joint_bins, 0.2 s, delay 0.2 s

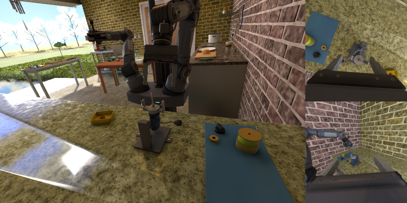R joints -6 -40 -20 118 49 67 95, 283 -216 391, 62 78 -9, 79 -62 4, 110. L joints -31 16 -28 85 -16 57 26, 546 240 228, 44 1 -90, 30 -95 13, 86. Torso joints 576. Base. Camera 968 417 385, -80 -40 -45, -40 91 -11

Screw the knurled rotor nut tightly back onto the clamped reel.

128 128 128 128 128 128 128 255 149 138 119 108 146 147 146 103 128 128 128 128
